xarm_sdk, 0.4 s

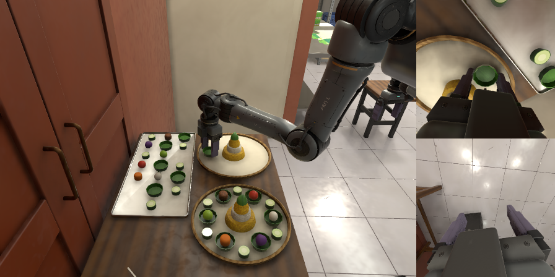R 418 -348 851, 0 0 -100, 0 -100 0, 94. L 376 496 832, 0 0 -100, 93 37 0, 55. Base. Camera -469 709 1462, 81 -20 -55, -24 -97 0
right.set_servo_cartesian([418.2, -348.4, 851.0, 180.0, 0.0, 0.0])
right.set_gripper_position(850)
left.set_servo_cartesian([376.4, 496.1, 832.1, -179.8, -0.1, 111.7])
left.set_gripper_position(496)
base.move(0.0, 0.0, 0.0)

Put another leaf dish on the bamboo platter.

left.set_servo_cartesian([374.6, 497.5, 838.9, -179.8, -0.1, 111.7])
left.set_gripper_position(631)
